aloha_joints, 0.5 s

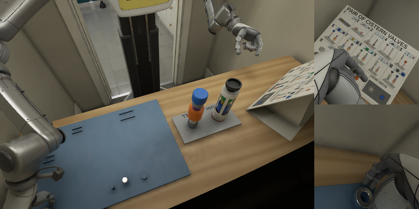R joints 42 62 -68 82 32 -56 91, 695 -515 34, 0 0 -100, 77 -64 0, 52, tips 13 16 134, 26 85 135, 7 85 135, -10 43 71. L joints -42 41 -9 134 -39 -30 148, 388 373 166, 78 -48 -41, -52 -85 0, 36, tips 13 -15 134, 16 -87 136, 7 -47 80, -11 -44 71. Torso joints 785. Base. Camera 845 -191 600, -59 18 -79, 33 94 -3
[-0.735, 0.708, -0.158, 2.343, -0.683, -0.525, 2.575, 0.34, 0.013, -0.015, 0.134, 0.016, -0.087, 0.136, 0.007, -0.047, 0.080, -0.011, -0.044, 0.071, 0.740, 1.088, -1.187, 1.429, 0.566, -0.985, 1.595, 0.51, 0.013, 0.016, 0.134, 0.026, 0.085, 0.135, 0.007, 0.085, 0.135, -0.010, 0.043, 0.071, 0.785, 0.000, 0.000, 0.000]

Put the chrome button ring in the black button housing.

[-0.735, 0.707, -0.157, 2.342, -0.683, -0.524, 2.575, 0.34, 0.012, -0.015, 0.134, 0.016, -0.087, 0.135, 0.007, -0.047, 0.080, -0.011, -0.044, 0.071, 0.738, 1.085, -1.186, 1.426, 0.562, -0.984, 1.598, 0.41, 0.014, 0.021, 0.134, 0.026, 0.080, 0.135, 0.007, 0.080, 0.135, -0.010, 0.043, 0.071, 0.785, 0.000, 0.000, 0.000]
